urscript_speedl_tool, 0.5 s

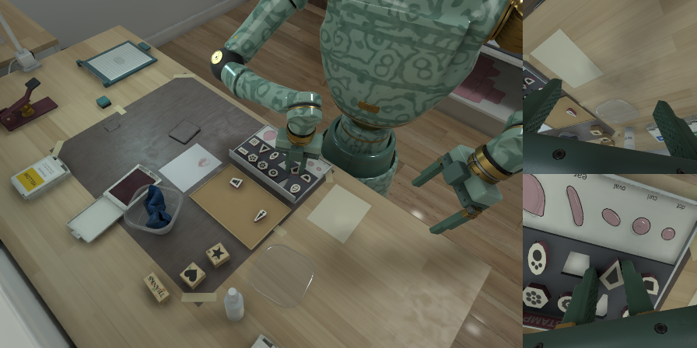R 106 732 578, 0 100 -1, 97 0 -23, 27. L 344 576 366, -41 91 -2, 5 0 -100, 100. Base. Camera 753, 2 80 60, 100 -2 0

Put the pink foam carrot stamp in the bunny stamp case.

speedl(in_tool([-0.012, -0.004, -0.037, 0.00, 0.00, 0.02]), a=5) # right
rq_move(194) # right
speedl(in_tool([0.000, 0.000, 0.000, 0.00, 0.00, 0.00]), a=5) # left
rq_move(23) # left
set_base([0.000, 0.000, 0.000])
